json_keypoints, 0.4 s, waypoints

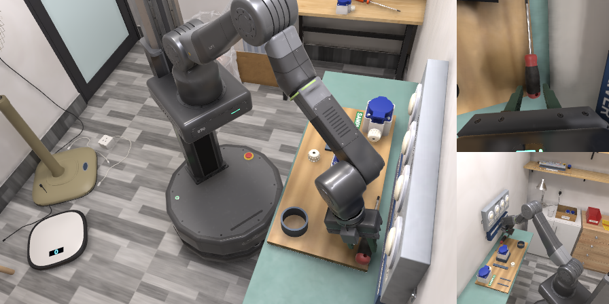R 745 53 863, 26 17 -95, 77 56 31, 41. Base. Camera 1000 -320 1750, -60 23 -77, 52 84 -15
{"arm": {"points": [714.5, 32.0, 977.3, 721.9, 35.8, 853.8, 768.7, 70.1, 872.7]}, "base": [0.0, 0.0, 0.000]}

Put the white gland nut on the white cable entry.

{"arm": {"points": [667.8, 36.7, 1038.7, 668.6, 50.0, 915.1, 724.0, 77.4, 935.6]}, "base": [-0.1, 0.1, 0.000]}
